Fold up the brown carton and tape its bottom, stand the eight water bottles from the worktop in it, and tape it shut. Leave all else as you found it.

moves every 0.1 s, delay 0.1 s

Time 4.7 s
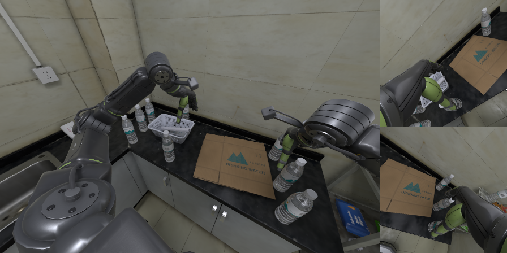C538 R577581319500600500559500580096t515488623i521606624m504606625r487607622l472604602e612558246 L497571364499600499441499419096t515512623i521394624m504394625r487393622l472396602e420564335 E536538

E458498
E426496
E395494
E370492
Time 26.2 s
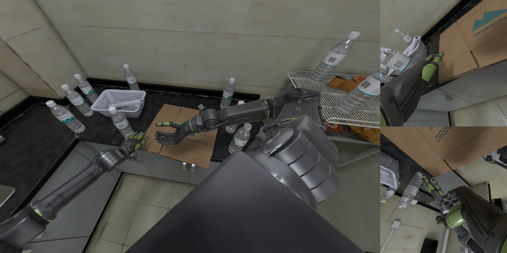C552 R467606332403479510478595479036t515521624i521572625m504573625r487573622l473575609e590572328 L431657331501599514494514401028t556396575i527357597m504350607r482356598l460377586e395591235 E460552

R498491490478508510500
R498492491478508510500
R499492491478508509500
R500493491478507509500
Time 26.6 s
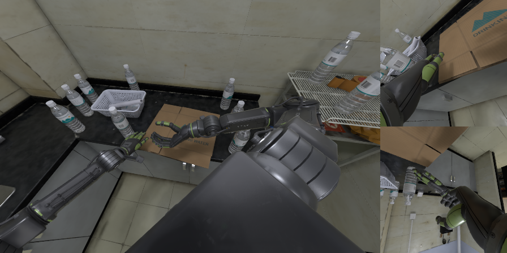C552 R466603329409472529461579453036t515521624i521572625m504573625r487573622l473575609e592579323 L431657331501599514494514401028t556396575i527357597m504350607r482356598l460377586e395591235 E460552

R501494492478507510500
R501495493479507510500
R501496494478506510500
R502496494478506510500
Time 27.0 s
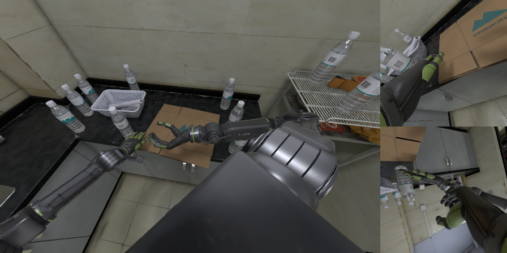C552 R467601328417472547445553435036t515521624i521572625m504573625r487573622l473575609e594585317 L431657332501599514494514401028t556396575i527357597m504350607r482356598l460377586e395591236 E460552

R503497495478506510500e502510489
R503498494478506510500
R504499495478505510500
R505500496478505511500
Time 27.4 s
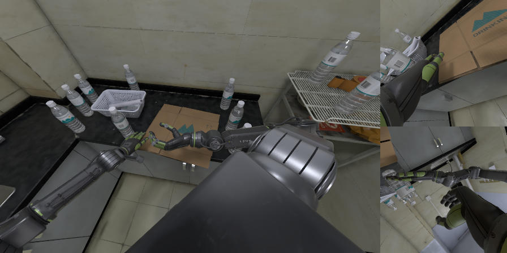C552 R469601327425478563434520428036t515521624i521572625m504573625r487573622l473575609e595589313 L431657332501599514494514401028t556396575i527357597m504350607r482356598l460377586e395591236 E460552

R505501497479505511500
R506502496479505511500
R507503496478504511500
R507504497479504512500
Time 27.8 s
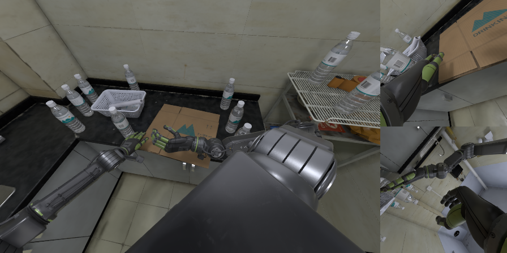C552 R472603326433489573428484432036t515521624i521572625m504573625r487573622l473575609e595590311 L431657332501599514494514401028t556396575i527357597m504350607r482356598l460377586e395591236 E460552

R507505498479505512500
R508507498479504512500
R509508497479504513500
R510508498480504514500
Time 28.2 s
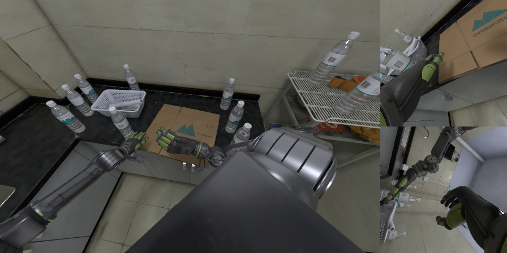C552 R476606326439502579431451447036t515521624i521572625m504573625r487573622l473575609e595594307 L431657332501599514494514401028t556396575i527357597m504350607r482356598l460377586e395591236 E460552

R511509498480504513500
R512510498480504514500
R512512498480505515500
R513513499481505515500
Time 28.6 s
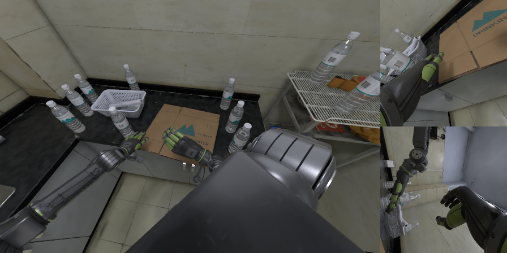C552 R481612326442513580442424470036t515521624i521572625m504573625r487573622l473575609e595597302 L431657332501599514494514401028t556396575i527357597m504350607r482356598l460377586e395591236 E460552

R514515499482504515500
R515518498482504516500
R515521498482505517500
R516524498483505517500
